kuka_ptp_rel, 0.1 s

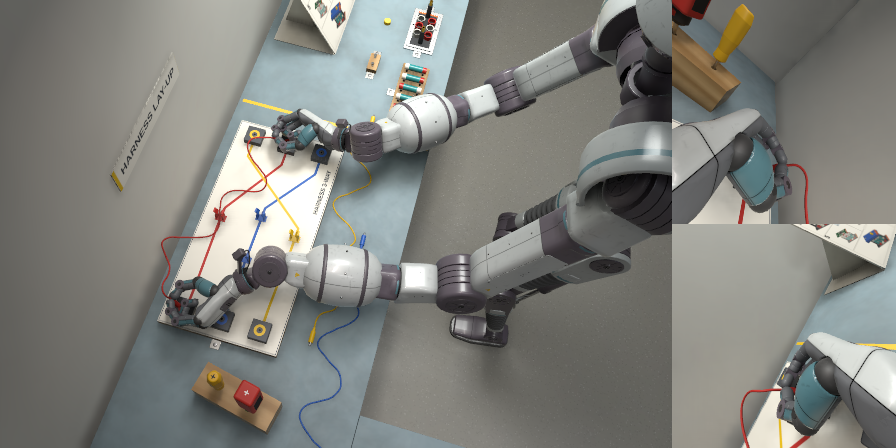R joints 33 12 -43 90 -35 -53 153, 795 29 72, 79 55 -27, 52 -83 -20, 0, tips 23 48 133, 27 67 136, 9 56 79. L joints 36 11 7 70 -45 -38 144, 892 518 77, 97 4 -25, 9 -98 17, 0, tips 23 -47 133, 28 -66 137, 9 -55 87. Torso joints 545. Base. Camera 453 852 1495, 8 -41 -91, -96 -27 4

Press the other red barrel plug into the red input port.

R: SET_thumb({thumb_x 1.0, thumb_y 4.0, thumb_z -2.5})
R: SET_index({index_x 1.0, index_y -3.6, index_z -2.5})
L: PTP_REL {A1 0.05, A2 -0.01, A3 0.01, A4 -0.04, A5 -0.03, A6 0.02, A7 0.02}
L: SET_middle({middle_x 0.0, middle_y 0.0, middle_z -1.9})
